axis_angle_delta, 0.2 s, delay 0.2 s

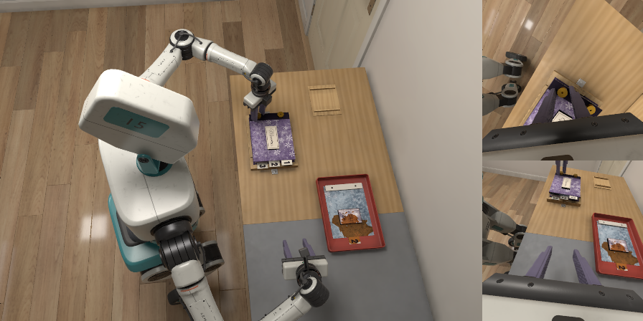R 397 -301 908, 19 64 -74, 96 -29 0, 54. L 490 226 864, 0 0 -100, 91 42 0, 34. Base. Camera 108 -504 2193, 17 39 -91, 93 -37 1

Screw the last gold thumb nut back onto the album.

right position: 0.0 0.0 0.0
left position: 0.0 -0.1 0.0; rotation: -0.02 0.03 -1.00 1.0; gripper: 0.0
base: 0.0 0.0 0.0
